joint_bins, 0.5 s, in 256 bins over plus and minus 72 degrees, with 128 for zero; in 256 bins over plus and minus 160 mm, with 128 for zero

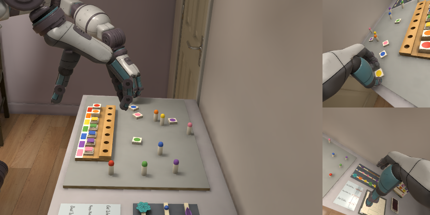R joints 42 94 14 108 90 -77 19, 616 -560 389, 0 0 -100, 100 0 0, 119, tips 21 -14 152, 30 130 154, 6 130 155. L joints 121 64 -104 113 77 -40 12, 700 232 50, 0 0 -100, -75 66 0, 41, tips 21 -27 153, 34 -88 155, 9 -89 154. Torso joints 385. Base. Camera 691 -1271 722, 10 89 -44, 99 -7 8

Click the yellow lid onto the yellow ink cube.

128 128 128 128 128 128 128 255 128 128 128 128 128 128 128 128 128 127 127 125 127 124 131 130 88 128 128 128 128 128 128 128 128 128 129 128 128 128
